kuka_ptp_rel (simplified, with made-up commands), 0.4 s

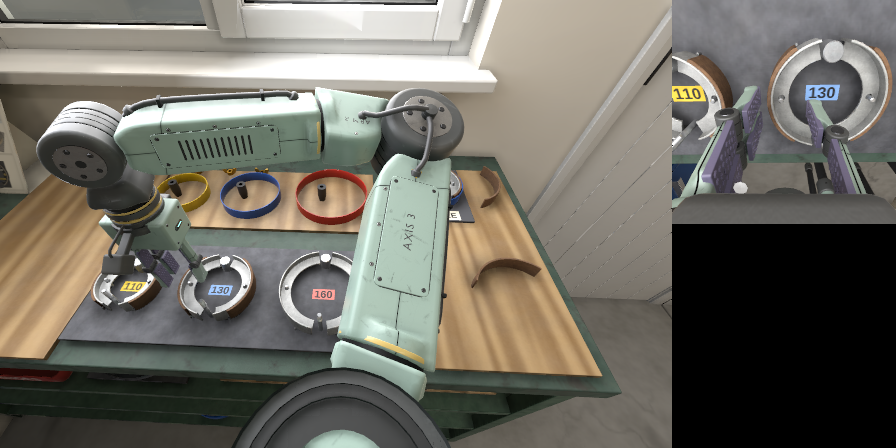R joints 19 106 -76 123 111 -93 107, 492 272 72, 0 0 -100, -2 -100 0, 43. Torso joints 564. Base. Camera 235 3 491, 67 3 -74, 4 -100 0

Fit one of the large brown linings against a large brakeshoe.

PTP_REL {A1 2.20, A2 1.68, A3 3.03, A4 -1.01, A5 2.99, A6 -1.73, A7 -2.09}
GRIP(22.0)
